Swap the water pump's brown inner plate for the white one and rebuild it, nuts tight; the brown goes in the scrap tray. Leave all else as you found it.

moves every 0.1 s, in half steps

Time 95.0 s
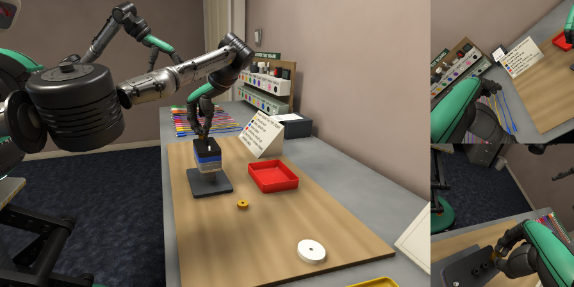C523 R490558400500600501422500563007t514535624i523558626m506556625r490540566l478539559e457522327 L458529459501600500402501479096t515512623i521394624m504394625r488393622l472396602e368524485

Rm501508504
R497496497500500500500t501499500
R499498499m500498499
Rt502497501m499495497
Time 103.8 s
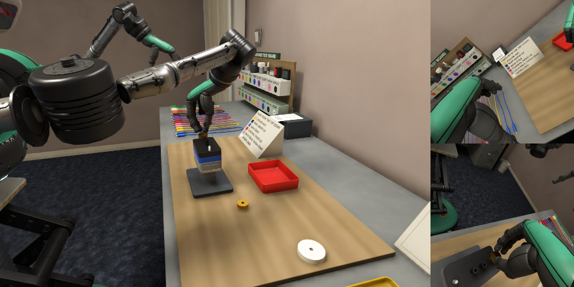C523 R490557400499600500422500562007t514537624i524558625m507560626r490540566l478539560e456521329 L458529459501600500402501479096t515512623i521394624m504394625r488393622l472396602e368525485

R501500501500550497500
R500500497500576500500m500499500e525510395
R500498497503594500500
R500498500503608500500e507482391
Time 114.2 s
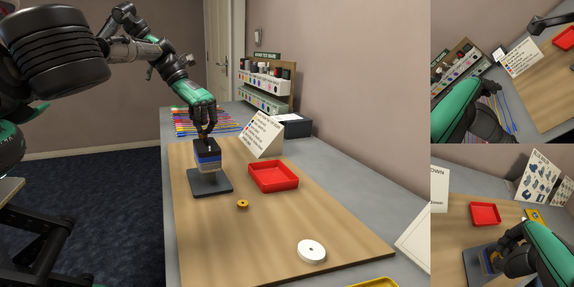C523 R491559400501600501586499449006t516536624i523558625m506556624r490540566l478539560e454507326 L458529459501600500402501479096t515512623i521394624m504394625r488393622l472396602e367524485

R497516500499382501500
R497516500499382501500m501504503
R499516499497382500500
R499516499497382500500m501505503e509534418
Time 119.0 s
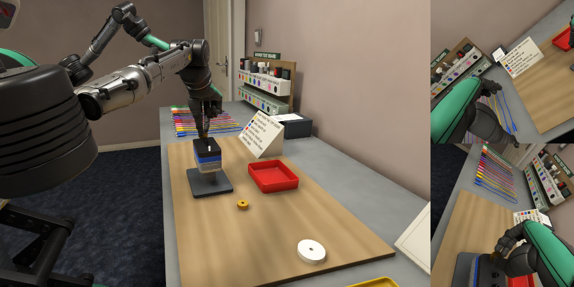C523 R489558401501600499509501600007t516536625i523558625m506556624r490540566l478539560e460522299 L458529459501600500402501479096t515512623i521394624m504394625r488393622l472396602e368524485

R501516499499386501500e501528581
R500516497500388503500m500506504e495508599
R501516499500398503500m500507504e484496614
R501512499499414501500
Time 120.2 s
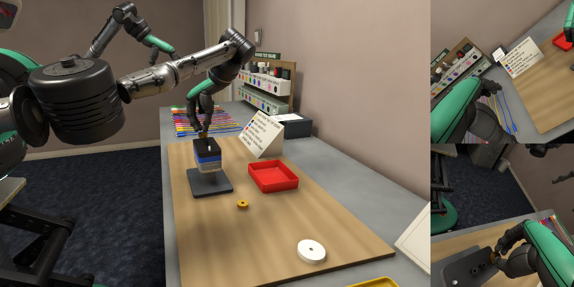C523 R490556400500600500423500564007t515536624i523558625m506559626r490540566l478539560e456521327 L458529459501600500402501479096t515512623i521394624m504394625r488393622l472396602e368524485

R501500499500572500500e525512397
R501498499501594501500
R500498500503606500500
R499498501503610500500e500472407
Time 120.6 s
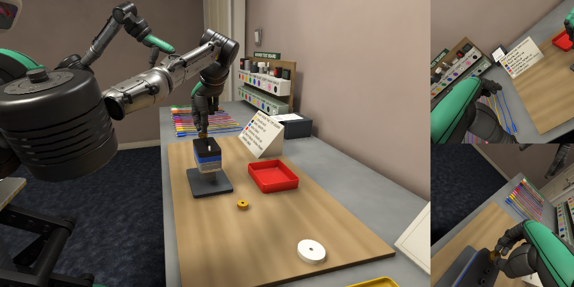C523 R490557400500600499475501597007t515536624i523558625m506558626r490540566l478539560e460523306 L459529459501600500402501479096t515512623i521394624m504394625r488393622l472396602e368525485

R497498503503606500500
R499498501503602500500
R499500501503600500500
R499500501503602500500e488438510
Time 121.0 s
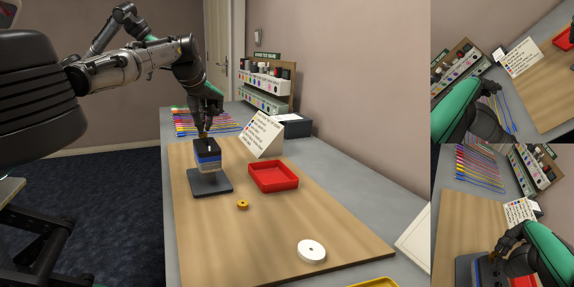C523 R490557400500600499539501592007t515536624i523558625m506558626r490540566l478539560e459513297 L458529459501600500402501479096t515512623i521394624m504394625r488393622l472396602e368524485

R500500503503608500500
R500498503500612500500
R500498503500616500500
R501500501500618500500e482474598
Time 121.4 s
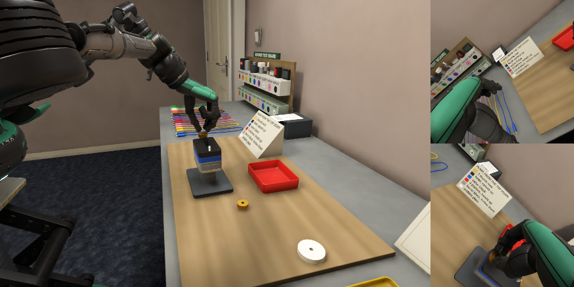C523 R490557401500600500596500528007t515536624i523558625m506558626r490540566l478539560e456503308 L458529459501600500402501479096t515512623i521394624m504394625r488393622l472396602e368525485

R501502499500618500500
R499498499500616500500
R499500499500616503500e479542610
R499504499500610503500e478560605
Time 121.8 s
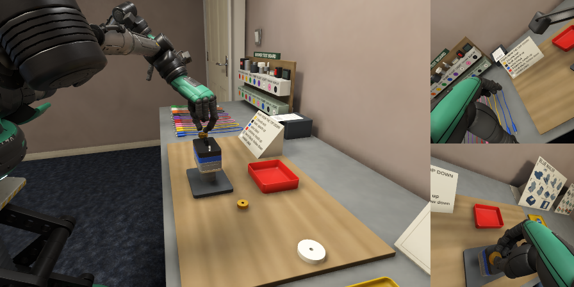C523 R491556400501600501585500448007t515536624i523558625m506558626r490540566l478539560e452505329 L458529459501600500402501479096t515512623i521394624m504394625r488393622l472396602e368524485

R497520497497570503500
R497528497497520503500
R497520500499458501500
R496516502499412501500
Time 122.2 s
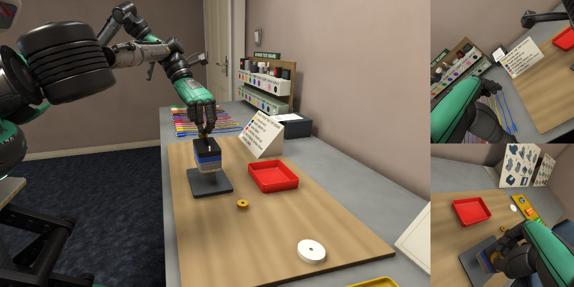C523 R491558400501600500574499432007t516536624i523558625m506557624r490540566l478539560e452510335 L458529459501600500402501479096t515512623i521394624m504394625r488393622l472396602e368524485

R499516501499388501500m501502502e535488393
R499516501499382501500e529492387
R497516500499382501500e522502389
R497516500497382503500t498501500m501503503
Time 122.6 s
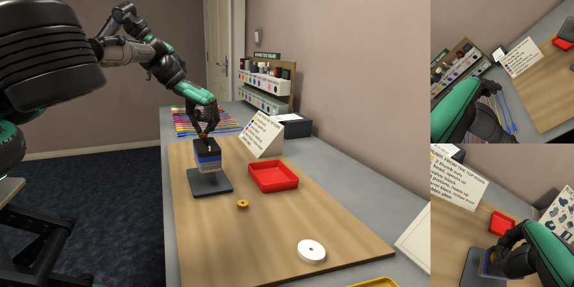C523 R490558400501600500600499506007t516536624i523558625m506556624r490540566l478539560e457507313 L458529459501600500402501479096t515512623i521394624m504394625r488393622l472396602e368524485

R499516499497382503500
R499516499499382501500m500504503
R499516499500388500500e505542442
R499516499500394500500t497501500m500505503
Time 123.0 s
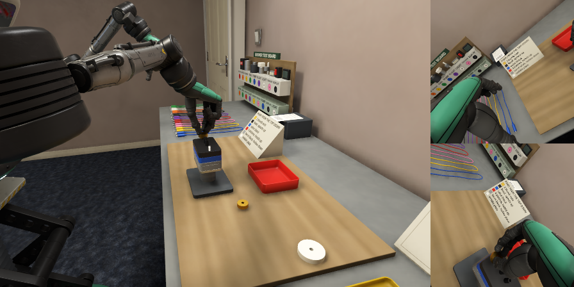C523 R490558401500600500570500571007t516535625i523558625m506556624r490540566l478539560e459514298 L458529459501600500402501479096t515512623i521394624m504394625r488393622l472396602e368524485

R501516499499396501500m500506503
R501516499499396501500m501506504
R503516497499394501500
R503516497499390501500m501507504
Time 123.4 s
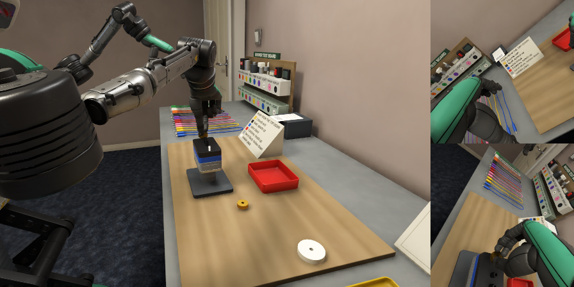C523 R489558400501600499495501600006t516536625i523558625m506556624r490540566l478539560e460523301 L458529459501600500402501479096t515512623i521394624m504394625r488393622l472396602e368524485

R501516499500390503500t497500499
R500516500500396503500m501508504
R500516500499406501500m501509504
R499504499499436501500t498500500i501500500m501510505
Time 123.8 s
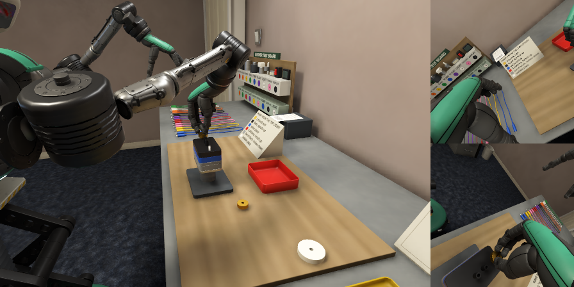C523 R490558400501600500430501571006t514536624i523558625m506555624r490540566l478539560e458524323 L458529459501600500402501479096t515512623i521394624m504394625r488393622l472396602e368524485

R499492499499474501500
R501488499500522500500m500510505e512494467
R500492500501562501500t502500500m500508503e524506410
R499496499501586501500m500498499e523508388
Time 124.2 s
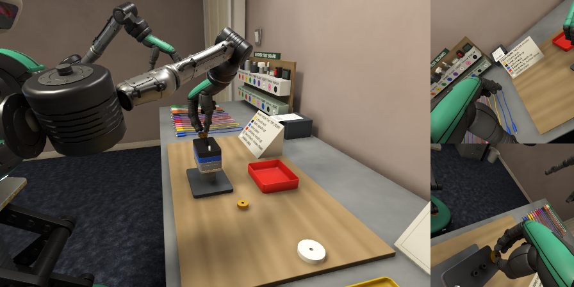C523 R490556400501600499437501577011t513536624i524558625m507565629r490540566l478539560e459523319 L459529459501600500402500479096t515512623i521394624m504394625r488393622l472396602e368525485

R500498500503600500500m500494497
R499498501503608500500m500493496
R499498501504608498500e496468419
R497498503504604498500
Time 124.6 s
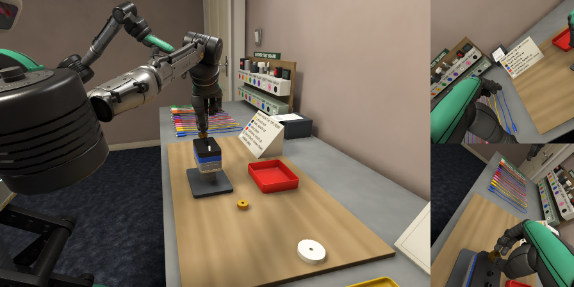C523 R490557400500600498506501600007t515536624i524558625m507559625r490540566l478539560e460521300 L459529459501600500402501479096t515512623i521394624m504394625r488393622l472396602e368525485

R497498503503600500500
R499500501503600503500e492448500
R500500503503604500500
R500500503503610500500
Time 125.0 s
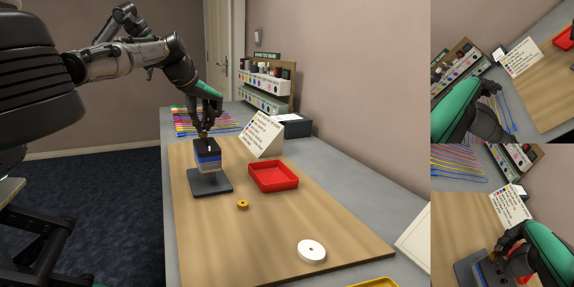C523 R490557400500600499571501570007t515536624i524558625m507558625r490540566l478539560e458510299 L458529459500600500402500479096t515512623i521394624m504394625r488393622l472396602e368525485

R500498503501616501500e488458574
R500498500501618501500
R500498500500616500500
R500502500499616501500e476496610
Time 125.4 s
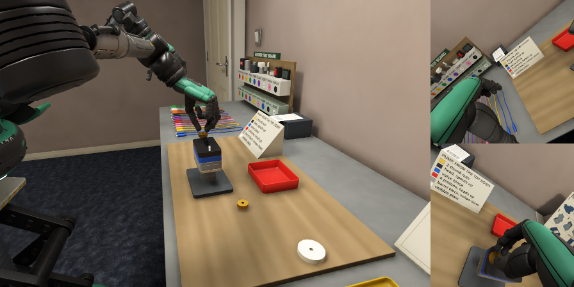C523 R490557400500600501600500495007t515536624i524558625m507558625r490540566l478539560e456504316 L458529459501600500402501479096t515512623i521394624m504394625r488393622l472396602e368524485

R500502500499618501500e474522613
R499500499499616501500
R496512496499588501500
R494524497499542501500
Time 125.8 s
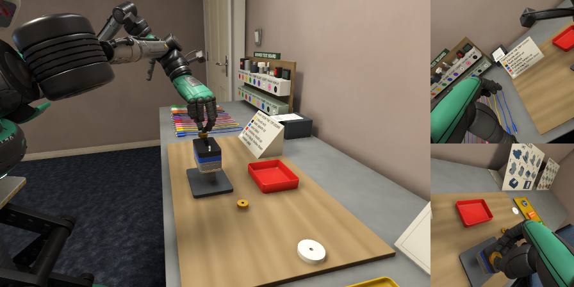C523 R491557400500600500569500427007t515536624i524558625m507558625r490540566l478539560e450509336 L458529459501600500402501479096t515512623i521394624m504394625r488393622l472396602e367524485

R499522499499482501500
R499516501500426503500
R499516501500394503500m500501502
R500516500499384501500m500502503e532490390
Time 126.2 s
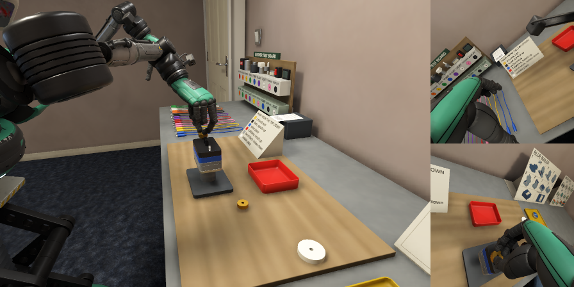C523 R490558400500600501591500458006t516536624i524558625m506556623r490540566l478539560e454508326 L458529459501600500402501479096t515512623i521394624m504394625r488393622l472396602e367524485

R500514500497382500500t499499501e525498392
R499516501497382500500m500504503e520512398
R497516500499382501500m500505503e514524401
R499516499499380501500
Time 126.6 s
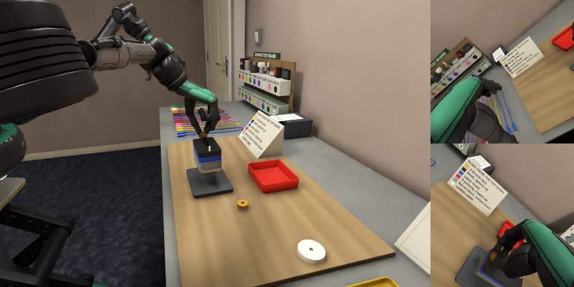C523 R490558401501600500596500529006t515536624i524558625m506555624r490540566l478539560e458509306 L458529459501600500402501479096t515512623i521394624m504394625r488393622l472396602e368525485

R500516497499384501500m500506503
R501516499500392500500m500506504
R501516499500396500500m501507504
R501514499499398501500t499499500
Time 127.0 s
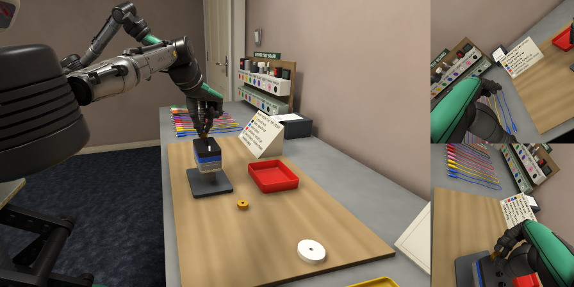C523 R489558401501600499538500592006t515536625i524558625m506555624r490540566l478539560e460518297 L458529459501600500402501479096t515512623i521394624m504394625r488393622l472396602e368524485

R501516499500396503500m501508504
R501516499500390503500m501509504e505538559
R501516499500386503500t498500500m501510505e498518586
R501514499501394501500m501510505e493504601
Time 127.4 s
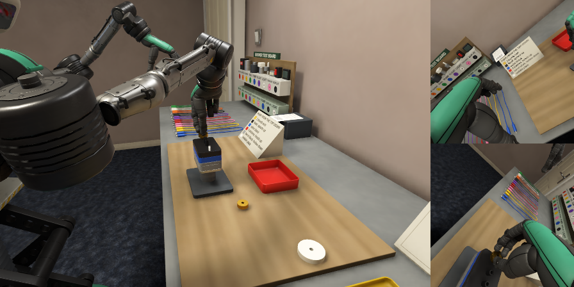C523 R489558400501600499473501596006t516536624i524558625m506555624r490540566l478539560e460524309 L458529459501600500402501479096t515512623i521394624m504394625r488393622l472396602e368525485

R501514499500402500500m501511505e481496614
R500506500499424501500e472488608
R499490501499458501500m501511505
R500482500t498499501m501511505
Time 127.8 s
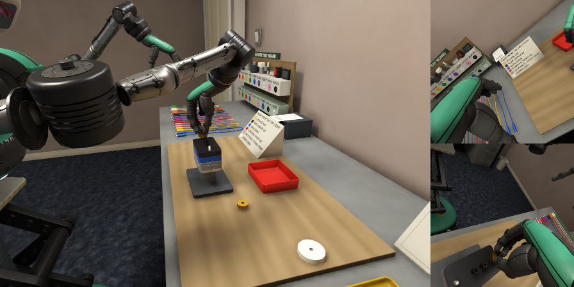C523 R490557400500600499423501563008t514536624i524558625m507560626r490540566l478539560e456521328 L458529459501600500402501479096t515512623i521394624m504394625r488393622l472396602e368524485

R499484499t500499500m500508503
Rt501500500m499496498
Rm499492496
hold
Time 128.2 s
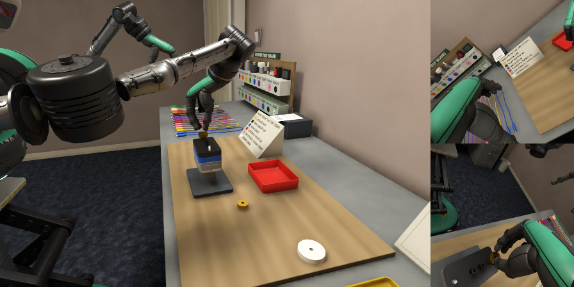C523 R490555400500600500422501562010t514536625i524558625m506562627r490540566l478539560e456520328 L458529459501600500402501479096t515512623i521394624m504394625r488393622l472396602e368524485

R501500501500514500500t501495500i500505500m500501498
R500500500500546500500t501490500i500510500m500509500
R500500497501574501500t500485500i500515500m500514500e526512393
R500500497503592500500t500487500i500512500m500512500
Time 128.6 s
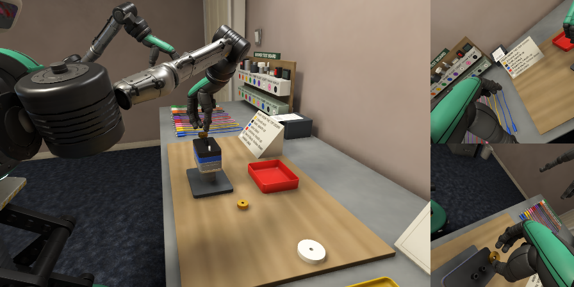C523 R490555400500600499443501582025t515527625i524567625m506568626r490540566l478539560e459522317 L458529459501600500402501479096t515512623i521394624m504394625r488393622l472396602e368524485

R500498500503600500500
R499498501503602500500e500476412
R497500503503602500500
R497500503503602500500
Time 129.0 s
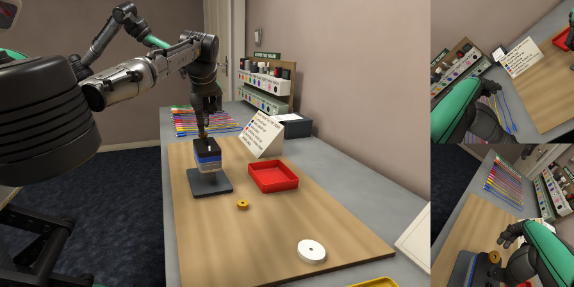C523 R490555400500600499502501600040t515519625i524574625m506575625r490540566l478539560e460517298 L458529459501600500402500479096t515512623i521394624m504394625r488393622l472396602e368525485

R500498503503602500500e488440489
R500498503501602501500
R500500503501602501500
R500500503500602500500e490454554
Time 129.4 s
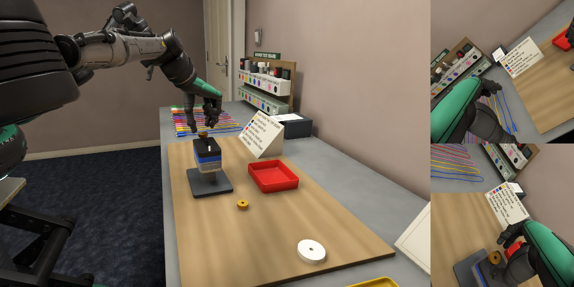C523 R490556400499600500575501566041t515519625i524574625m506575625r490540566l478539560e457506300 L458529459501600500402501479096t515512623i521394624m504394625r488393622l472396602e368525485

R501500501501596499500
R500510500501562499500
R500522500500526500500
R501526499
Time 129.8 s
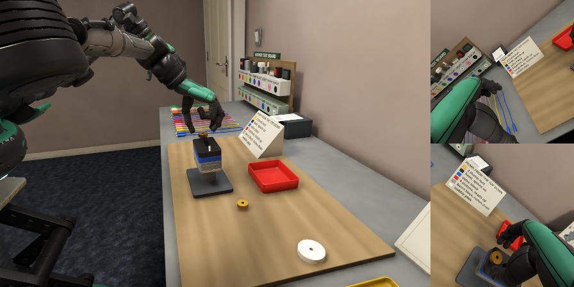C523 R490558401500600501597499526041t515519625i524574625m506575625r490540566l478539560e456503308 L458529459501600500402501479096t515512623i521394624m504394625r488393622l472396602e368524485

R500522497
R499514499
hold
hold
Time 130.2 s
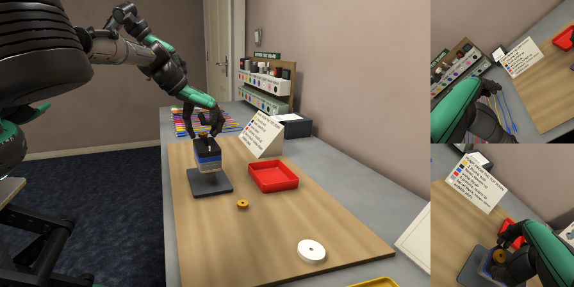C523 R490561400500600500597500526041t515519625i524574625m506575625r490540566l478539560e457504308 L458529459501600500402501479096t515512623i521394624m504394625r488393622l472396602e368524485

hold
Rt500504500i500497500m500497500
Rt500510500i500492500m500492500
Rt500513500i500488500m500488500
Rt500503500i499499500m500499500
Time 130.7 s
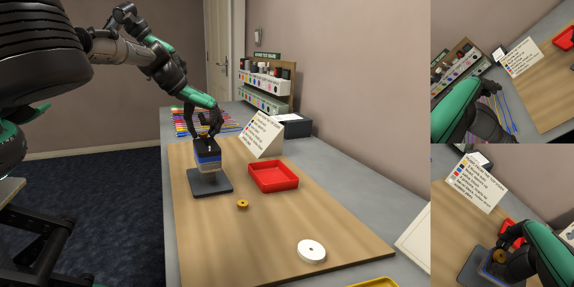C523 R490561400500600500597500526026t515527625i524567625m506568625r490540566l478539560e457504308 L458529459501600500402501479096t515512623i521394624m504394625r488393622l472396602e368524485

Rt501508498i499497499m500496499r500500499l501501499
Rt501513496i499496499m500496498r500500497l501500497
Rt502518495i499491498m500491497l501500497
Rt501516495r500500497l501500497
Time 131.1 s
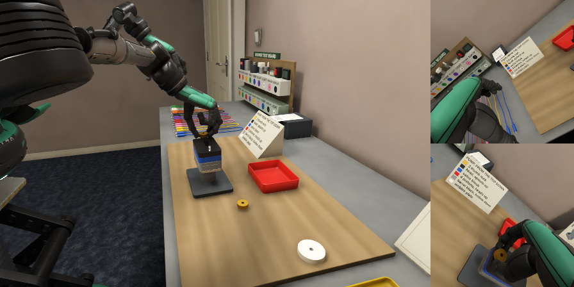C523 R490561400500600500597500526018t516531624i523563625m506565625r490540563l479539557e457504308 L458529459501600500402501479096t515512623i521394624m504394625r488393622l472396602e368524485

R503498500500498500500m500493498r500500497l501500497e497490500
R503498500500484500500e500496492
R503496500500470500500r500500497l500500498
R503496500500464500500r500500497l500500498
